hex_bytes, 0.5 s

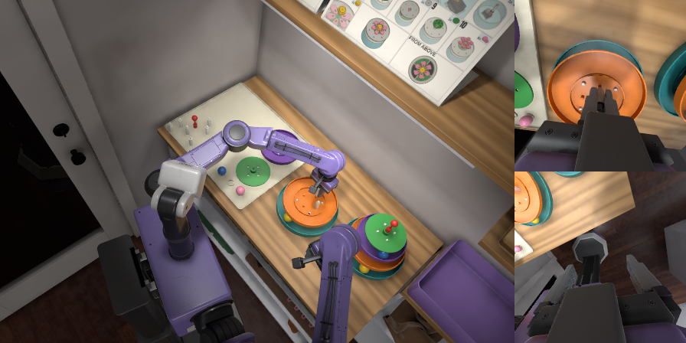R 255 1001 315, 0 100 0, 43 0 -90, 94. L 343 1255 710, 0 100 1, 65 0 -76, 15. Base. Camera 1367, 7 84 53, 100 -8 0

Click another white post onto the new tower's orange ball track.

8008008008008008000008097F68CA800800800FFF800800800
